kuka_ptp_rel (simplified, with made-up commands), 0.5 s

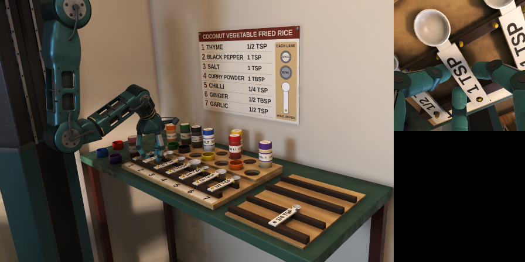R joints -61 -17 129 18 -77 153, 174 232 48, 0 -1 -100, -1 -100 1, 26, tips 0 -20 152, 22 13 153, -17 10 152. Torso joints 776. Base. Camera 703 -850 479, -30 91 -28, 95 29 -7

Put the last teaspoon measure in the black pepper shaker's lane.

PTP_REL {A1 0.00, A2 -0.31, A3 -1.26, A4 0.11, A5 1.49, A6 -0.49}
GRIP(24.6)
SET_index({index_x 6.7, index_y 3.8, index_z 0.5})
SET_middle({middle_x -1.2, middle_y 0.3, middle_z 0.3})
